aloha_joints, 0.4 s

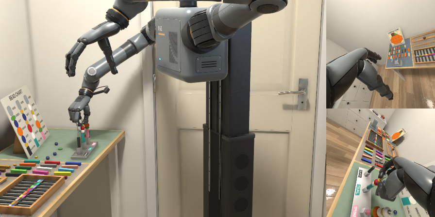R joints -38 79 4 110 109 -31 -55, 368 -447 121, 4 5 -100, 79 61 6, 2, tips 17 31 107, 25 56 109, 6 44 65, -13 41 58. L joints 81 118 -68 128 -88 56 -143, 464 274 471, 6 -1 -100, -100 0 -6, 96, tips 17 13 122, 29 -106 123, 6 -107 125, -18 -107 121. Torso joints 804. Base. Camera 723 1416 639, -36 -90 -23, -93 38 -2
[1.412, 2.052, -1.182, 2.231, -1.529, 0.983, -2.500, 1.00, 0.017, 0.013, 0.122, 0.029, -0.106, 0.123, 0.006, -0.107, 0.125, -0.018, -0.107, 0.121, -0.658, 1.377, 0.067, 1.926, 1.905, -0.549, -0.952, 0.02, 0.017, 0.031, 0.107, 0.025, 0.056, 0.109, 0.006, 0.044, 0.065, -0.013, 0.041, 0.058, 0.804, 0.000, 0.000, 0.000]

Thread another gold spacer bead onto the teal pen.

[1.412, 2.051, -1.182, 2.231, -1.529, 0.983, -2.500, 1.00, 0.017, 0.013, 0.122, 0.029, -0.106, 0.123, 0.006, -0.107, 0.125, -0.018, -0.107, 0.121, -0.657, 1.377, 0.067, 1.925, 1.905, -0.549, -0.952, 0.10, 0.017, 0.026, 0.107, 0.026, 0.064, 0.109, 0.006, 0.044, 0.069, -0.013, 0.040, 0.061, 0.804, 0.000, 0.000, 0.000]
